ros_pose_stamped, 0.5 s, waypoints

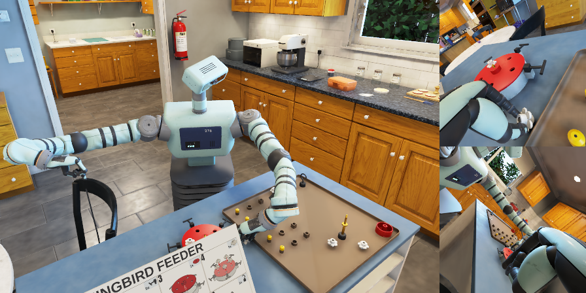R 480 -411 201, 0 43 -91, -1 90 43, 0, tips 18 37 67, 15 40 105, 5 37 63. L 635 127 24, -27 -3 -96, -10 100 0, 5, tips 12 -26 105, 13 -50 106, 5 -37 62. Base. Camera 1383 -22 752, -89 8 -45, 9 100 -1
right_pose: {position: {x: 0.4804, y: -0.4111, z: 0.2008}, orientation: {x: 0.003, y: -0.976, z: -0.218, w: 0.001}}
right_gripper: {position: 0.0000}
right_thumb: {thumb_x: 0.0176, thumb_y: 0.0369, thumb_z: 0.0675}
right_index: {index_x: 0.0148, index_y: 0.0402, index_z: 0.1046}
right_middle: {middle_x: 0.0049, middle_y: 0.0366, middle_z: 0.0629}
left_pose: {position: {x: 0.6355, y: 0.1271, z: 0.0240}, orientation: {x: 0.049, y: -0.990, z: 0.008, w: 0.135}}
left_gripper: {position: 0.0047}
left_thumb: {thumb_x: 0.0124, thumb_y: -0.0261, thumb_z: 0.1047}
left_index: {index_x: 0.0130, index_y: -0.0502, index_z: 0.1058}
left_middle: {middle_x: 0.0049, middle_y: -0.0367, middle_z: 0.0619}
base: {forward: 0.0000, left: 0.0000, turn_left: 0.000}

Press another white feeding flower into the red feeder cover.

right_thumb: {thumb_x: 0.0182, thumb_y: 0.0372, thumb_z: 0.0672}
right_index: {index_x: 0.0148, index_y: 0.0400, index_z: 0.1045}
right_middle: {middle_x: 0.0049, middle_y: 0.0366, middle_z: 0.0628}
left_pose: {position: {x: 0.6335, y: 0.1204, z: 0.0551}, orientation: {x: 0.049, y: -0.997, z: 0.003, w: 0.065}}
left_gripper: {position: 0.0000}
left_thumb: {thumb_x: 0.0133, thumb_y: -0.0371, thumb_z: 0.1010}
left_index: {index_x: 0.0148, index_y: -0.0404, index_z: 0.1019}
left_middle: {middle_x: 0.0049, middle_y: -0.0368, middle_z: 0.0575}
